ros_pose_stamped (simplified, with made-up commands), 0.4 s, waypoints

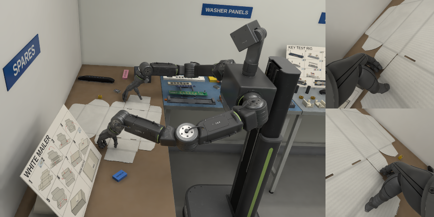R 586 -341 820, -14 11 -98, 99 10 -13, 81, tips 13 -10 103, 18 89 104, 3 90 105, -11 90 102, -24 88 86. L 682 104 818, -17 -6 -98, -90 41 13, 42, tips 13 -12 104, 18 -66 106, 3 -67 105, -11 -67 102, -23 -69 92. Base. Camera 573 1240 1709, -9 -85 -51, -99 6 8
right_pose: {position: {x: 0.5859, y: -0.3411, z: 0.8203}, orientation: {x: -0.671, y: -0.736, z: 0.006, w: 0.090}}
right_gripper: {position: 0.0806}
right_thumb: {thumb_x: 0.0126, thumb_y: -0.0104, thumb_z: 0.1033}
right_index: {index_x: 0.0177, index_y: 0.0891, index_z: 0.1042}
right_middle: {middle_x: 0.0033, middle_y: 0.0897, middle_z: 0.1053}
right_ring: {ring_x: -0.0105, ring_y: 0.0900, ring_z: 0.1022}
right_little: {little_x: -0.0236, little_y: 0.0879, little_z: 0.0857}
left_pose: {position: {x: 0.6822, y: 0.1039, z: 0.8179}, orientation: {x: 0.543, y: -0.835, z: -0.021, w: 0.085}}
left_gripper: {position: 0.0420}
left_thumb: {thumb_x: 0.0131, thumb_y: -0.0121, thumb_z: 0.1045}
left_index: {index_x: 0.0177, index_y: -0.0663, index_z: 0.1055}
left_middle: {middle_x: 0.0033, middle_y: -0.0671, middle_z: 0.1051}
left_ring: {ring_x: -0.0107, ring_y: -0.0669, ring_z: 0.1023}
left_little: {little_x: -0.0229, little_y: -0.0686, little_z: 0.0919}
base: {forward: 0.0000, left: 0.0000, turn_left: 0.000}

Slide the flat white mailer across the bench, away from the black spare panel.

right_pose: {position: {x: 0.5803, y: -0.3354, z: 0.8203}, orientation: {x: -0.671, y: -0.736, z: 0.006, w: 0.090}}
right_thumb: {thumb_x: 0.0125, thumb_y: -0.0103, thumb_z: 0.1033}
right_index: {index_x: 0.0178, index_y: 0.0890, index_z: 0.1043}
right_ring: {ring_x: -0.0106, ring_y: 0.0899, ring_z: 0.1022}
left_pose: {position: {x: 0.6749, y: 0.1008, z: 0.8171}, orientation: {x: 0.543, y: -0.835, z: -0.021, w: 0.086}}
left_gripper: {position: 0.0421}
left_thumb: {thumb_x: 0.0130, thumb_y: -0.0124, thumb_z: 0.1045}
left_index: {index_x: 0.0177, index_y: -0.0663, index_z: 0.1056}
left_middle: {middle_x: 0.0034, middle_y: -0.0671, middle_z: 0.1051}
left_ring: {ring_x: -0.0108, ring_y: -0.0667, ring_z: 0.1023}
left_little: {little_x: -0.0229, little_y: -0.0685, little_z: 0.0919}
base: {forward: -0.0002, left: 0.0000, turn_left: 0.000}
